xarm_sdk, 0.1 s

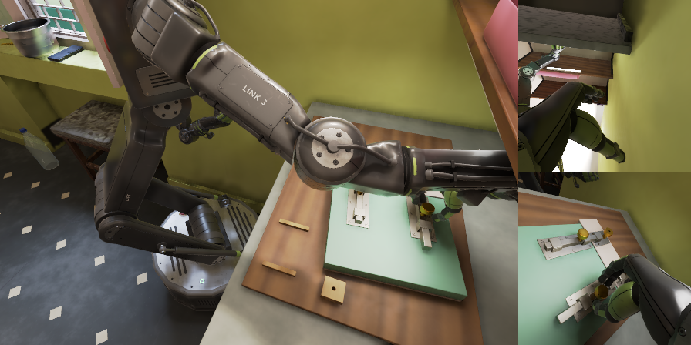R 435 -525 883, -1 -1 -100, 9 100 -1, 33, tips 15 23 124, 23 71 126, 6 71 125, -10 40 66, -21 39 59. L 228 188 798, 62 28 73, -45 89 3, 96, tips 15 12 123, 21 -106 124, 4 -106 125, -13 -107 122, -28 -104 102. Base. Camera -3 -711 1344, 24 65 -72, 92 -38 -3
right.set_servo_cartesian([435.3, -525.4, 882.8, -179.3, -0.2, 174.6])
right.set_gripper_position(296)
right.move_thumb(15.4, 22.9, 123.8)
right.move_index(23.4, 71.5, 125.6)
right.move_middle(6.4, 71.2, 125.2)
right.move_ring(-9.8, 40.4, 66.2)
right.move_little(-21.4, 39.2, 59.1)
left.set_servo_cartesian([227.7, 187.9, 797.6, 2.7, 43.0, 28.5])
left.set_gripper_position(850)
left.move_thumb(15.0, 12.1, 123.1)
left.move_index(21.1, -105.7, 124.2)
left.move_middle(4.0, -106.3, 125.3)
left.move_ring(-12.5, -106.9, 121.6)
left.move_little(-28.1, -104.4, 102.2)
base.move(0.0, 0.0, 0.0)

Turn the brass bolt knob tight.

right.set_servo_cartesian([434.9, -525.6, 882.7, -179.4, -0.3, 173.3])
right.set_gripper_position(227)
right.move_thumb(15.4, 25.9, 124.8)
right.move_index(23.4, 65.5, 125.6)
right.move_middle(6.4, 66.2, 125.2)
right.move_ring(-9.9, 39.7, 65.6)
right.move_little(-21.3, 39.2, 59.3)
left.set_servo_cartesian([227.8, 187.8, 797.6, 2.6, 43.0, 28.4])
base.move(-0.1, -0.1, 0.0)
